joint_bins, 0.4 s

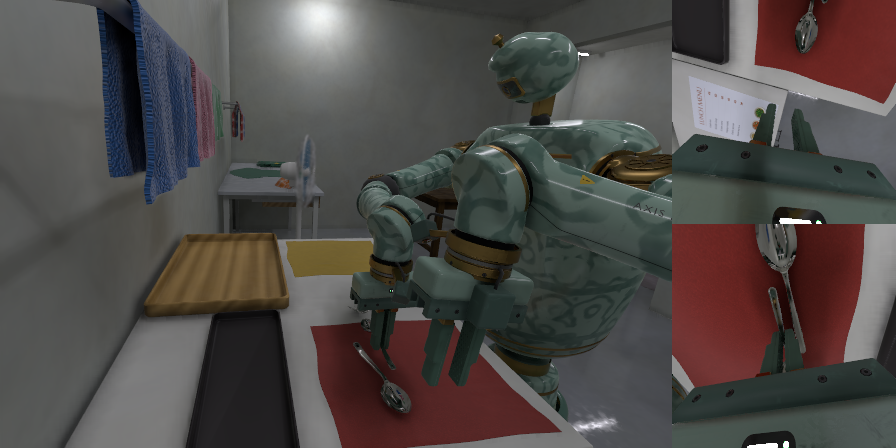R joints 84 -14 -85 68 108 -113 24, 441 142 37, 4 -1 -100, 100 7 3, 6. L joints 77 70 -58 117 124 -121 -5, 450 353 139, 13 0 -99, -99 -1 -13, 24. Torso joints 298. Base. Camera 652 645 386, -23 -94 -26, -97 22 6

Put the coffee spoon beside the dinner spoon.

122 126 126 122 120 134 122 11 128 128 128 128 128 128 128 54 128 128 128 128
